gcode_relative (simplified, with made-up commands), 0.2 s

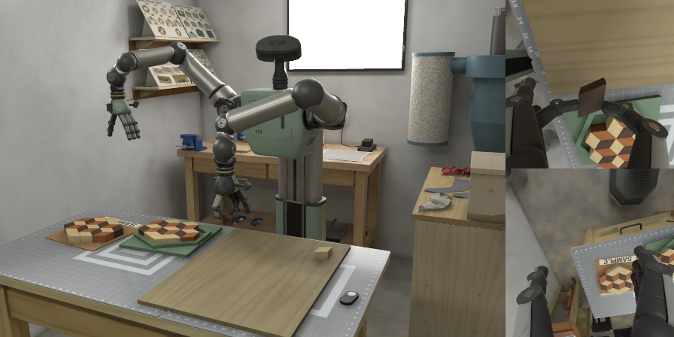R 445 -534 1273, 0 0 -100, 0 100 0, 126, tips 0 -75 145, 23 74 147, 0 74 147, -23 74 147. L 528 75 1050, 0 1 -100, 100 -2 0, 29, tips 0 25 129, 23 -85 142, 0 -21 131, -23 -84 142. Base. Camera 1684 994 1570, -80 -56 -23, -57 82 -2

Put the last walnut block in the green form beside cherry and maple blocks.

T1 G91 G1 X-0.1 Y-0.3 Z-0.1
T2 G91 G1 X14.9 Y-43.1 Z-4.6 A-0.2 B0.0 C-5.9 S14.2
